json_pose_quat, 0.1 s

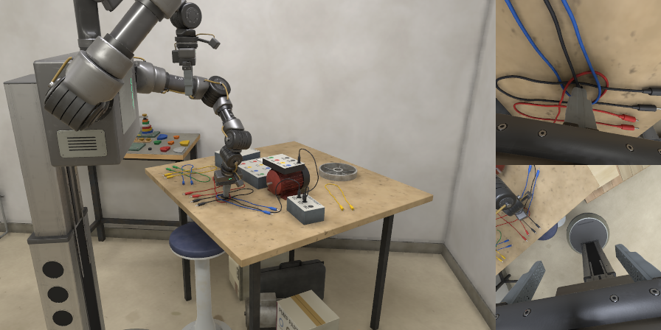R 312 54 524, 0 0 -100, 0 -100 0, 110. L 430 370 27, -10 36 -93, -97 -25 0, 0. Base. Camera 367 -1183 709, 10 94 -34, 99 -10 0
{"right": {"position": [0.312, 0.054, 0.524], "rotation": [0.000, -1.000, -0.001, 0.000], "gripper": 0.110}, "left": {"position": [0.430, 0.370, 0.027], "rotation": [0.116, -0.777, 0.600, 0.151], "gripper": 0.000}, "base": [0.000, 0.000, 0.000]}

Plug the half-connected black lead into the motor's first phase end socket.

{"left": {"position": [0.440, 0.370, 0.068], "rotation": [0.113, -0.787, 0.594, 0.121]}}
